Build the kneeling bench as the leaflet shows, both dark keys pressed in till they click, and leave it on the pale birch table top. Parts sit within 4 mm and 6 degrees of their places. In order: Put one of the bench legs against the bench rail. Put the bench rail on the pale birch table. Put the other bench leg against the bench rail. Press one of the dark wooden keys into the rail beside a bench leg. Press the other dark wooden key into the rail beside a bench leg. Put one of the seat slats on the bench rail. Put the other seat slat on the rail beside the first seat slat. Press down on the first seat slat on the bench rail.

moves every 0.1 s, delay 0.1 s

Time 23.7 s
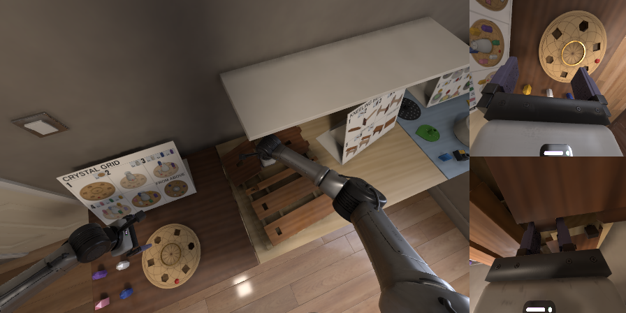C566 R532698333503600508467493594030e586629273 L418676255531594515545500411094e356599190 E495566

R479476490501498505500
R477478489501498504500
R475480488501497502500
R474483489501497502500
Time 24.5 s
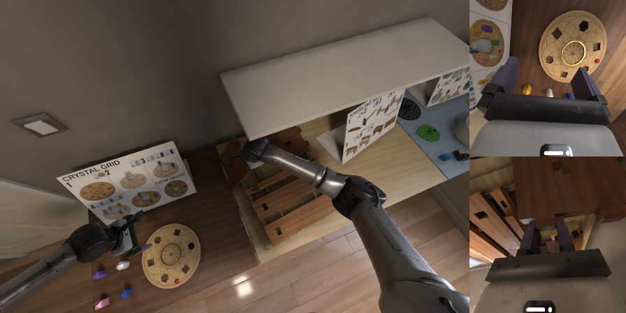C566 R514681324495599511461488591030e584628275 L418676255531594515545500411094e356600190 E495566

hold
hold
R500500500500500500490
R500500500500500500490
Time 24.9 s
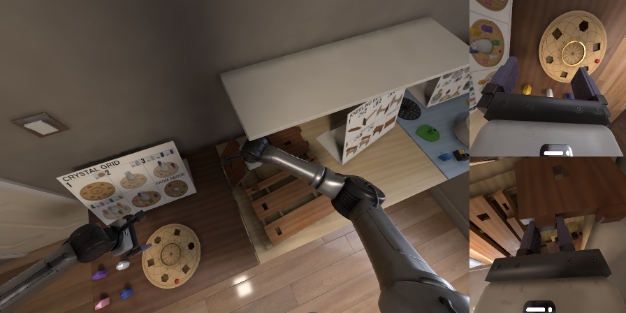C566 R513680323494599511461487591030e584628275 L418676255531594515545500411094e356600190 E495566

R500500500500500500490
R500499499e500503497
R503496490503500501500
R507491480506500502500
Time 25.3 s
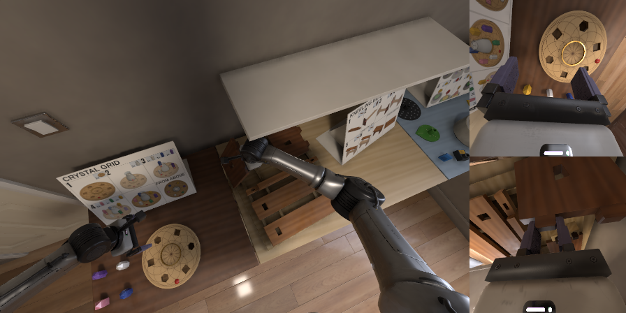C566 R513680323494599512461487591030e584629274 L418676255531594516545500411094e356600190 E495566

R513487471510500504500
R514481467511500505500
R511468471508500504500
R509457481505500502500
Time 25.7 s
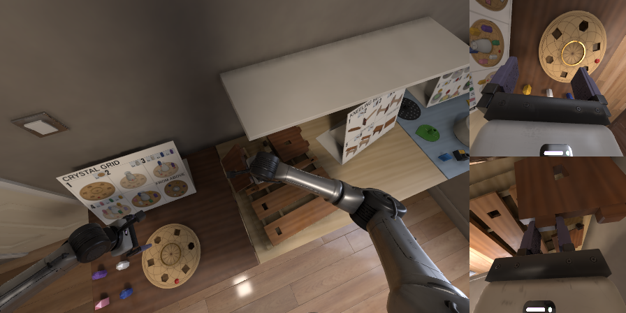C566 R518673310490596526462472588030e596630267 L418676255531594515545500411094e356599190 E495566

R516459488503500501500
R527470489501500499500
R540484488500499497500
R549494488499499496500
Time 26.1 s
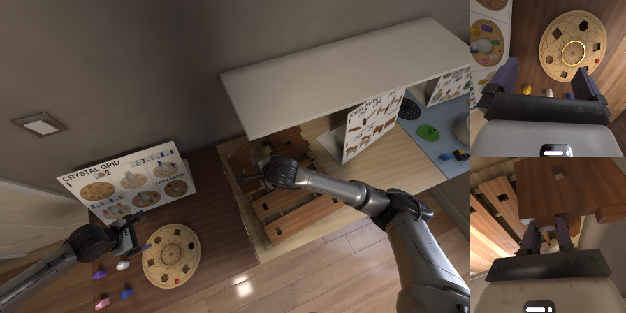C566 R527658303490595529461469587030e607625265 L418676255531594515545500411094e356599190 E495566

R554499488498500495500
R554499487497500494500
R554499487497500493500
R554499487498500493500
